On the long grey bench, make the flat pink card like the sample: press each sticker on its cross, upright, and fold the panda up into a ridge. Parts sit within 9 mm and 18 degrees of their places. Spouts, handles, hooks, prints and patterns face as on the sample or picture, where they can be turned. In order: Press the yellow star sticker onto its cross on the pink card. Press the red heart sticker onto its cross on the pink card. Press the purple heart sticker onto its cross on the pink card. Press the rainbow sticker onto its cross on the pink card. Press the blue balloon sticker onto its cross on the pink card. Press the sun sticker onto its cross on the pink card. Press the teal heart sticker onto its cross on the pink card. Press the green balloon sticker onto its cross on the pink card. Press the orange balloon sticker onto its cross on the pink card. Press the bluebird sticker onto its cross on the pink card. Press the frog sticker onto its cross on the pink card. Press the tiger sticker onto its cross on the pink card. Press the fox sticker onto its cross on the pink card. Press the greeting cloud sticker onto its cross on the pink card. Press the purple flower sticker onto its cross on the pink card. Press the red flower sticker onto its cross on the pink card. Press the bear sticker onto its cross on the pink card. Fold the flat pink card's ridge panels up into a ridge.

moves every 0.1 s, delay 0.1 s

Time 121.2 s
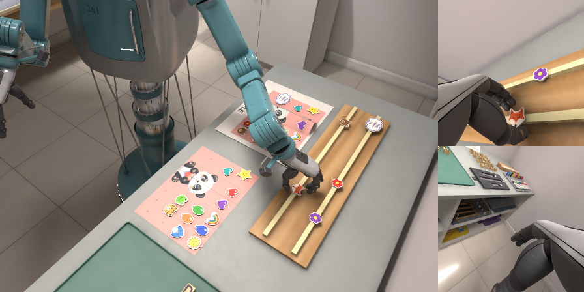C546 R366652418500600500467500405096t515488623i521606624m504606625e351647495 L555686385500600500400500509043t515482624i521424626m504424626e520642461

hold
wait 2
Lt500495500i500506500m500506500
hold
Lt500495500i500507500m500506500
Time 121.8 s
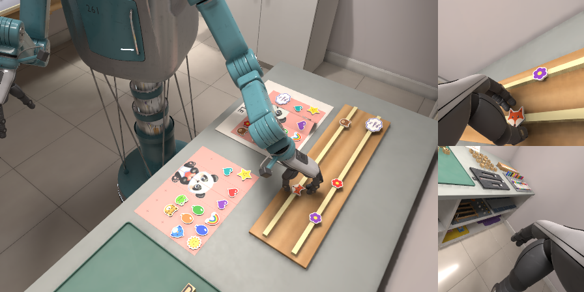C546 R366652418500600500467500405096t515488623i521606624m504606625e351647495 L555686385500600500400500509041t515481624i521425626m504425626e520642461

Lt500496500i500507500m500506500
Lt500496500i500507500m500506500
Lt500495500i500507500m500506500
Lt500500499i500507500m500501500
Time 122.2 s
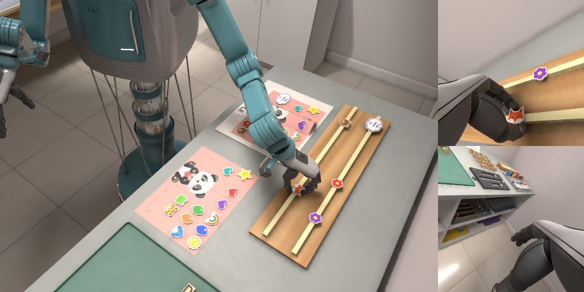C546 R366652418500600500467500405096t515488623i521606624m504606625e351647495 L555686385500600500400500509028t515476625i521434626m504433626e520642461

Li500507499
Lt500501500i500508499
Li500508499
hold
